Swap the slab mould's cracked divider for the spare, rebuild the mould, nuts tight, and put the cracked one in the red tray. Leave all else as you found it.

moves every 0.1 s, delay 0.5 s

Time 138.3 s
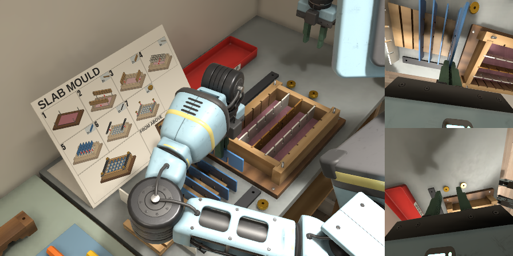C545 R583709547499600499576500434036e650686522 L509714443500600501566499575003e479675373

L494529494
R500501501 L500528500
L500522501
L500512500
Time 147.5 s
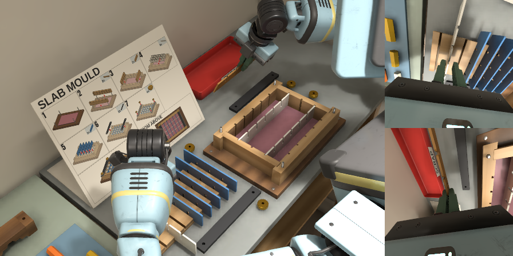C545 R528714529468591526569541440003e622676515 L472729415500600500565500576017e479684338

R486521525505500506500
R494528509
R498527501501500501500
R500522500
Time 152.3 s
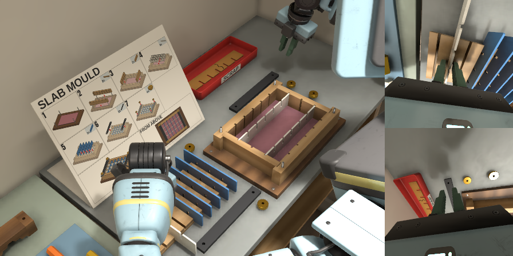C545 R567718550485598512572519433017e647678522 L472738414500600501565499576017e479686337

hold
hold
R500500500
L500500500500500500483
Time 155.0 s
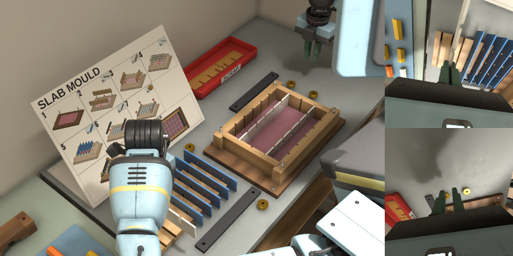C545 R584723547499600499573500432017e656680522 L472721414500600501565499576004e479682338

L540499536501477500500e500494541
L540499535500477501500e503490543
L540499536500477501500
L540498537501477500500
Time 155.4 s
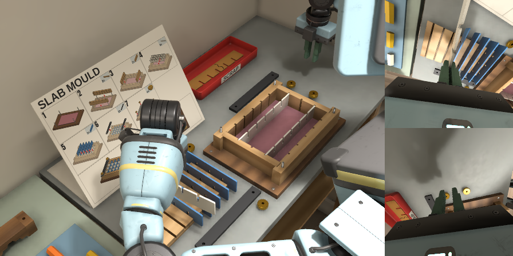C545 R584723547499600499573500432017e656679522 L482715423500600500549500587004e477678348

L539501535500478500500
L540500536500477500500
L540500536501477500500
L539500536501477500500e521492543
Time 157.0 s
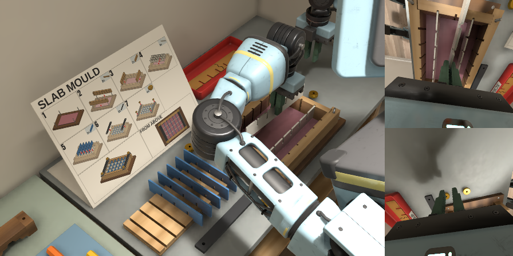C545 R584723547499600499573500432017e656680522 L551716483499600498427501568004e508670421

hold
hold
hold
hold
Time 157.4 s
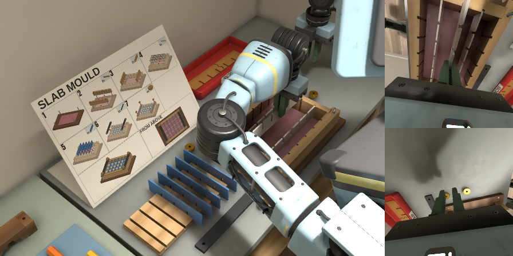C545 R584723547499600499573500432017e656680522 L553720485499600499425500566004e509672422

L500504500
L500509500501500499500
L500510500
L500507500
L500505500
L500505500
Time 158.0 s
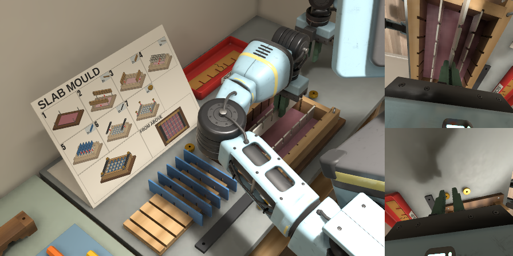C545 R584723547499600499573500432017e656680522 L553720485499600499425500566004e510672422

L500504500
hold
hold
hold
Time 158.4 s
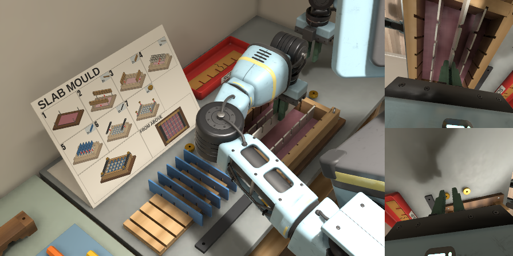C545 R584723547499600499573500432017e656680522 L553723485500600500425500566004e509674422

L500507500
L500515500
L500520500
L500519500
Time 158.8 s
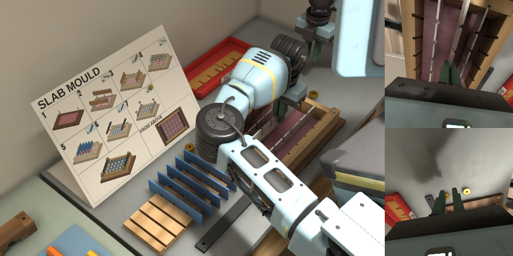C545 R584723547499600499573500432017e656680522 L553725485499600500425500566004e509674422

L500516500
L500510500
hold
hold
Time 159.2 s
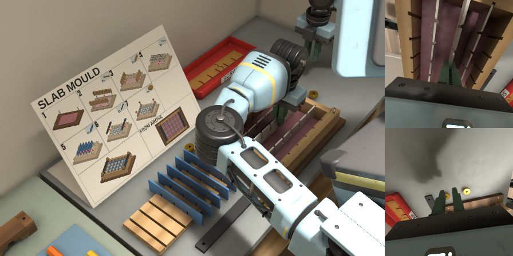C545 R584723547499600499573500432017e656680522 L553729485499600500425500566004e508676422

hold
L500503499499500501514
hold
hold
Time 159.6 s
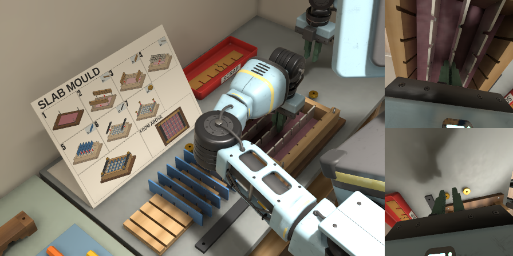C545 R584723547499600499573500432017e656680522 L553734485500600501425500566004e508680422

hold
L500497500
L499493500
L500487500
L500479500
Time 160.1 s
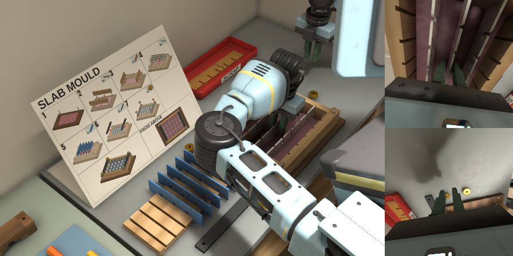C545 R584723547499600499573500432017e656680522 L553735485499600500425500566018e508680422

L498471498500502499500
L492465494500505500500
R500500500 L483471484500511500500
L472486473500519500500
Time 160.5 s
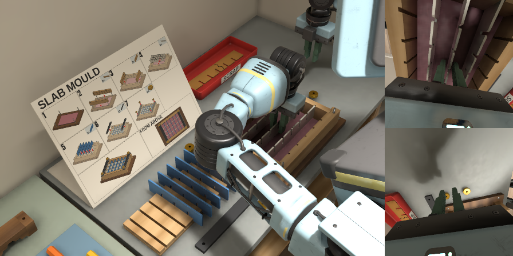C545 R584723547499600499573500432017e656680522 L553734485499600500425499566018e508679422

L464498466500524499500e466499464
L462501463500526500500
L463500463500526500500
L463500464499526500500
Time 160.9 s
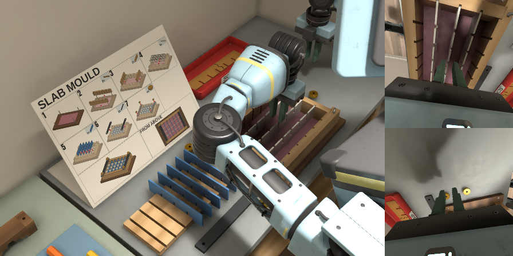C545 R584723547499600499573500432017e656680522 L550720483499600500428499570018e507673421

L463501464499526500500
L463501464499526500500
L463501464499526500500
L463500464500526500500
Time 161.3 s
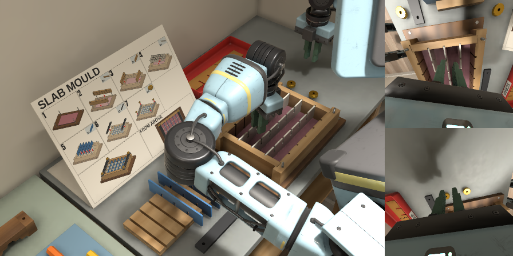C545 R584723547499600499573500432017e656680522 L537719471499600501453499588018e494672406

L462500464500527499500e488504452
L463501464499526499500e491503452
L463501464499526500500e494504453
L463501464500526500500e497506454
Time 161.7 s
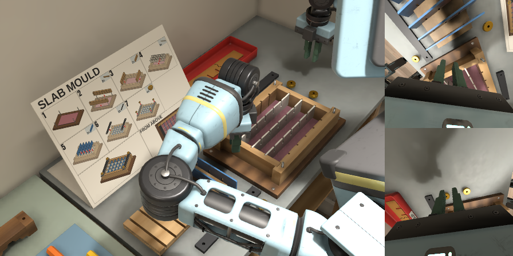C545 R584723547499600499573500432017e656680522 L519719453499600501495499600018e483675388

L466505467500524500500e500505460
L471515471500521500500
L480521481500515500500
L491523492
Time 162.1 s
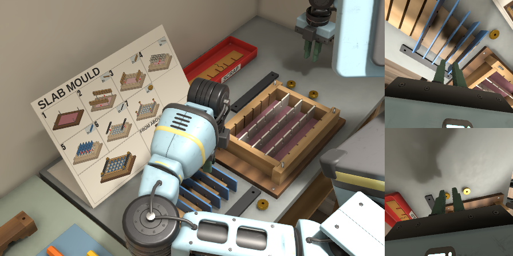C545 R584723547499600499573500432017e656680522 L502719437500600501534499594018e478677367

L498517499
hold
hold
hold
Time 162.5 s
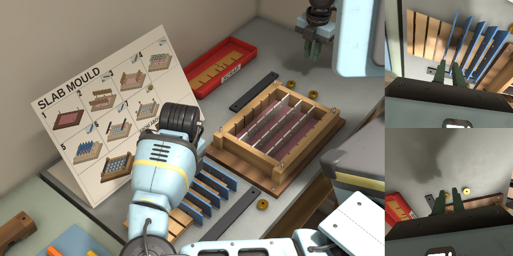C545 R584723547499600499573500432017e656680522 L488723424501600501562499578018e477680349

hold
hold
hold
hold
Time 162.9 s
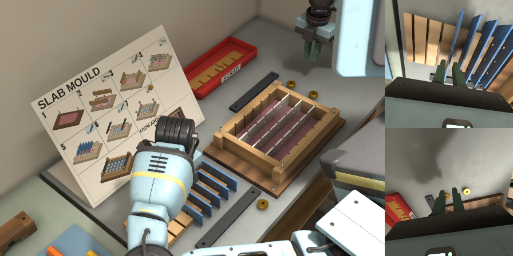C545 R584723547499600499573500432017e656680522 L487729423501600501565499576018e477683346

L500509501
L501518501
L501521500
L500518500
L500512500
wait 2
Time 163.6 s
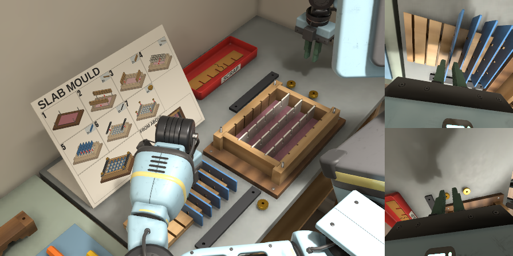C545 R584723547499600499573500432017e656680522 L487729423500600501565499576018e477683346

hold
L500500500500501500482
hold
hold
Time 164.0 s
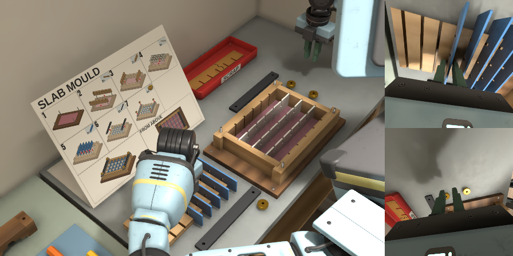C545 R584723547499600499573500432017e656680522 L487738424500600501565499576018e477686346

hold
L500498500
L500495500
L500489500
L500482500
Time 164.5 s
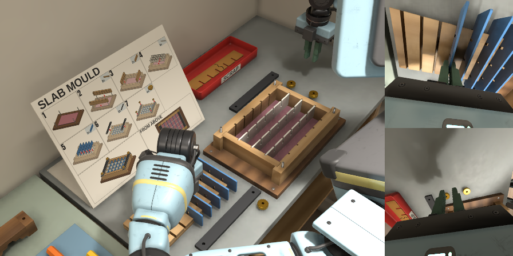C545 R584723547499600499573500432017e656680522 L487738424500600501565499576004e477686346

L500476500
L500473500
L500475500
L500481500
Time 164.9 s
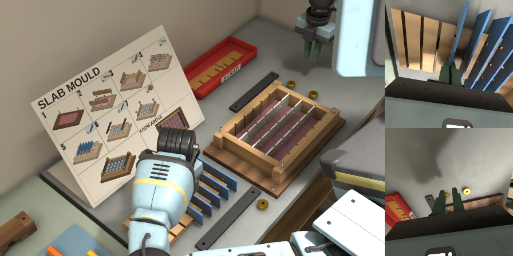C545 R584723547499600499573500432017e656680522 L487737424500600501565499576003e477686346

L500488500e500493501
L500495500e500495500
hold
hold
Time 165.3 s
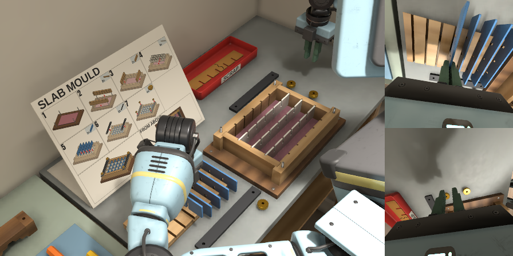C545 R584723547499600499573500432017e656680522 L487727424500600501565499576003e477683347

hold
hold
hold
hold
